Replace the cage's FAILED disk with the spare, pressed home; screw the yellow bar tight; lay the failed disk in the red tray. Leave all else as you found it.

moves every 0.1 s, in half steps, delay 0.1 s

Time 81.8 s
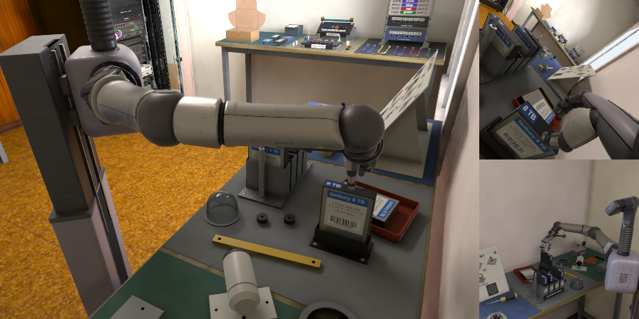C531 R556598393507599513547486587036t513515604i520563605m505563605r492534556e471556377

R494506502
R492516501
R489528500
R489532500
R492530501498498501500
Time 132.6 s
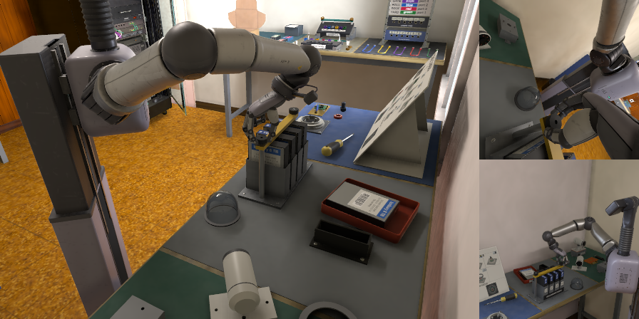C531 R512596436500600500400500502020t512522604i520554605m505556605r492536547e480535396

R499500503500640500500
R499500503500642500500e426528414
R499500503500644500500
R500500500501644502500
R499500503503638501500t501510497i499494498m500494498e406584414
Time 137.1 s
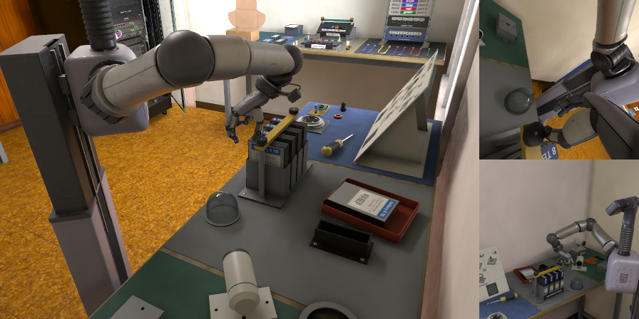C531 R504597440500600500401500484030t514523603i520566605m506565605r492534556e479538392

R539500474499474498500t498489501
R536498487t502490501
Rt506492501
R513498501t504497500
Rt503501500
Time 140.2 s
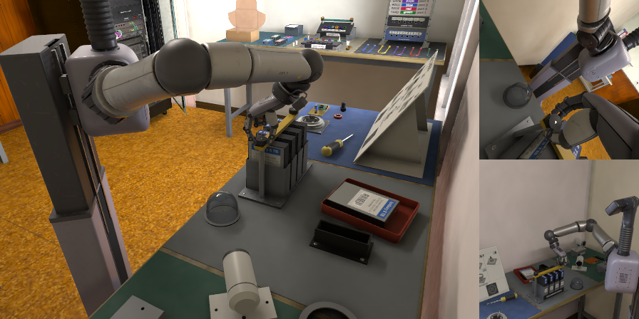C531 R512597436501600500406501535022t512522604i520556605m506556605r492535550e477540388

R497498503501642502500e413548416
R497500503500642500500t503508498
R497498503500640500500
R497498503502640499500
R498498505502640499500
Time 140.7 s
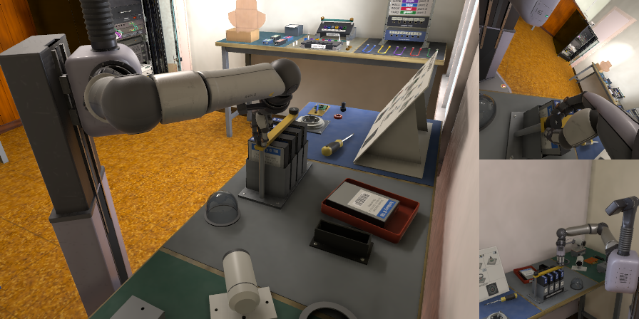C531 R511597436500600498484502599021t512522604i520556605m505557605r492536548e459550371

R498498505501642497500
R500498504501642497500
R499498503499642498500
R499498503499642498500
R499498503499642498500e540420517
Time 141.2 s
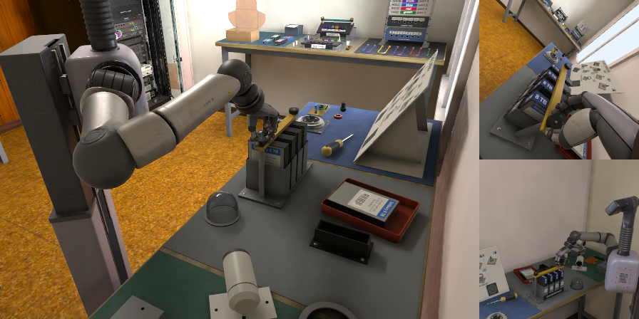C531 R511597437498600500576501565021t512523604i520556605m505557605r492536548e448568365

R499498503498642496500
R499498503498642496500
R499498503497642497500
R499498503497642497500
R499498503497640497500
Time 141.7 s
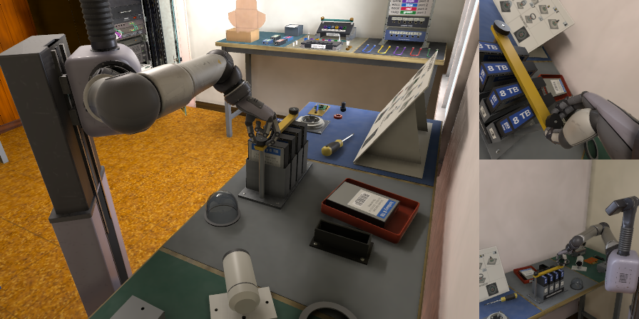C531 R512597437499600501594502467021t513523604i520556605m505557605r492536548e461545374

R498498501497624499500
R498496501497602499500e541446585
R498496501499564498500
R496496502499532498500
hold
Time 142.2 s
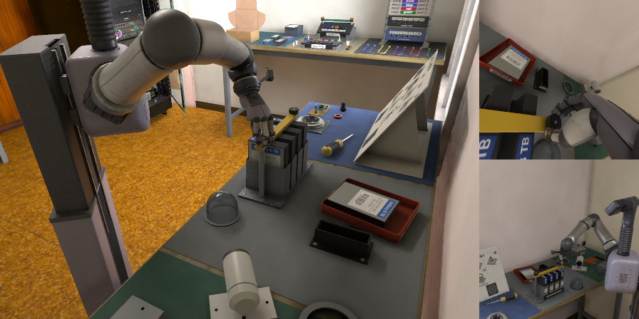C531 R512597437500600500538500407021t512522604i520556605m505557605r492536548e474529393

hold
hold
R499498503500520500500t503509498i499494499m500493498e505488517
R499498503500542500500t504516496i498491498m500490497e506470539
R499498503500568500500t504520494i498489497m500489496e505454561
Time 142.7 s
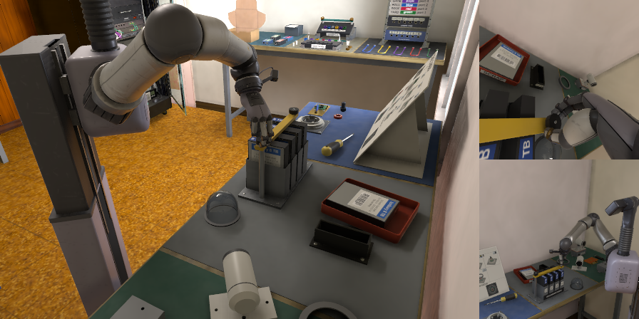C531 R512597436500600500528500404021t513522604i520556605m505556605r492536548e474528395

R497498503498582501500t504521493i498489497m500489496e502448575
R498498501500582500500r499500499e498452575
R498496501500570500500m500489496e496460565
R498496501499544498500t503517495i498490497m500490496
Rt503514496i498492498m500492497
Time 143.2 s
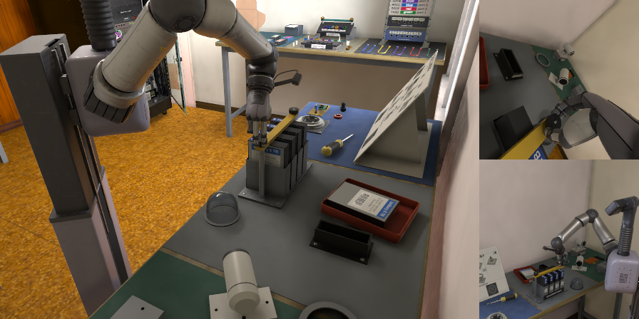C531 R512597436500600500475500403020t512523604i520555605m505555605r491536547e475518409

Rt504516495i498491497m500491496
R499498503500502500500t505519494i499490497m499490496
Rt505521493i499489497m499489496
hold
hold
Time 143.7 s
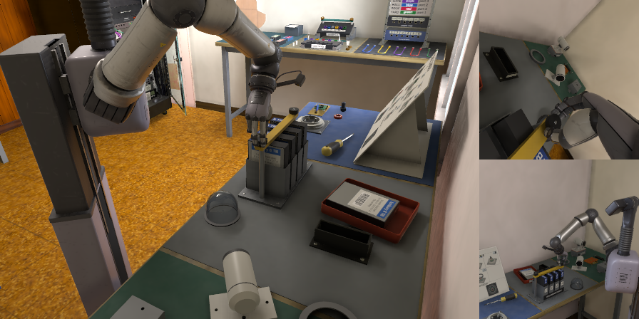C531 R512597436500600500470500405020t512523604i520555605m505555605r491536547e475517412

Rt502511497i499495498m500494498
Rt499500500i500501500m501500500
Rt500498500i500502500m500502500
Rt500497500i500503500m500503500
Rt500497500i500504500m500503500
Rt500495500i500505500m500505500r500499502
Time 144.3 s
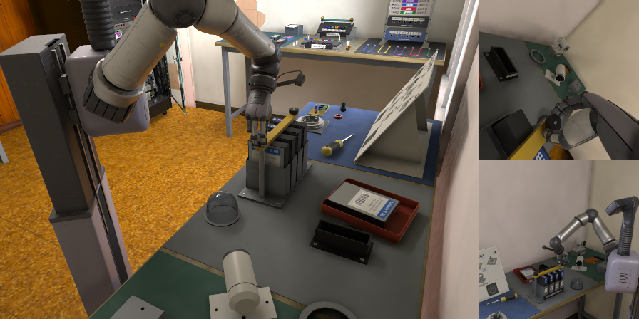C531 R512597436500600500470500405025t512520604i521557605m505558606r491536547e475517412

Ri499504500r501498505
Rt501498500r501498506
Rr500499505
Rr500500504
R496498502500480500500
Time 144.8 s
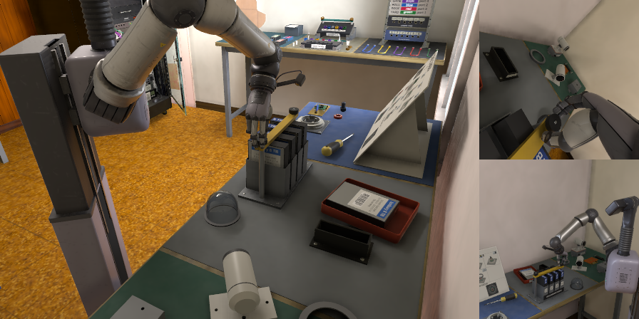C531 R512597437500600500470500405034t512516604i520562605m505562606r492534553e475517412

R498498501500444500500r500500502
R496498502500406500500e470488467
R497498503500380500500
R497498503500366500500e449502424
R499498503500360500500
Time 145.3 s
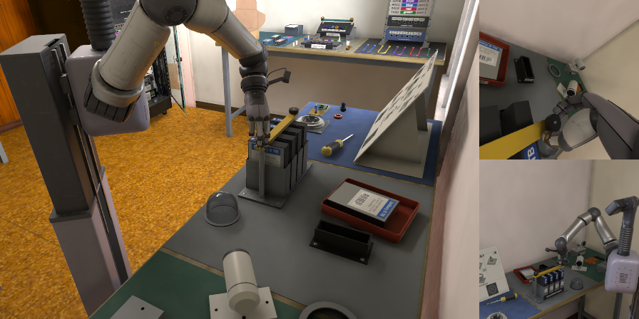C531 R512597436500600500514500401034t513516604i520562605m505562606r491534555e471515407

R497500503500360500500e442556372
R497498503500362500500e447608347
R497498503501368497500
R499498503501378497500e439652369
R498500505499384498500e446676397
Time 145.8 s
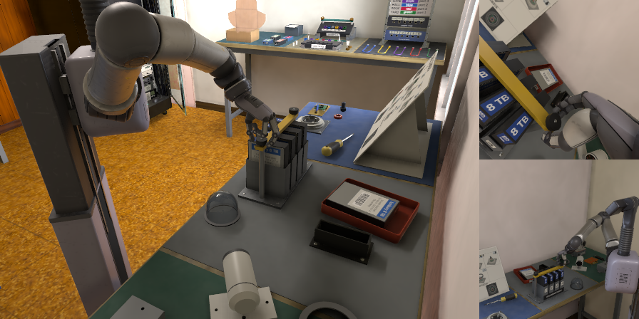C531 R511597436499600500592501460034t513516604i520562605m505562606r491534555e459529381

R499500507499384498500
R500500504499380498500
R501500502500372500500
R500500500499364498500e483564492
R500498500499360498500
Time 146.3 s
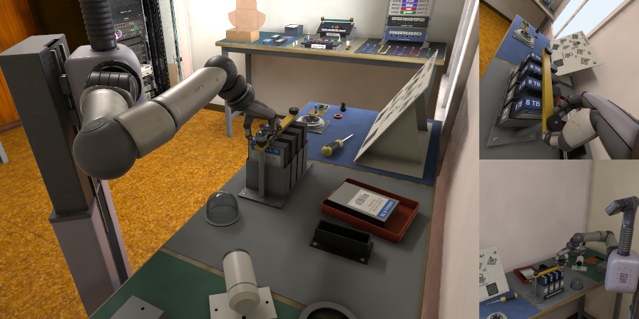C531 R511597437499600500589501545034t513516604i520562605m505562606r491534555e449566365

R500498500501358497500t500501500i500499500m500498500e523442508
R501498502502360499500t500505500i500495500m500494500
R502498504504358498500e569408538
R502496504504364498500t500505500i500495500m501499500
R500498504504372500500t500504500i500495500
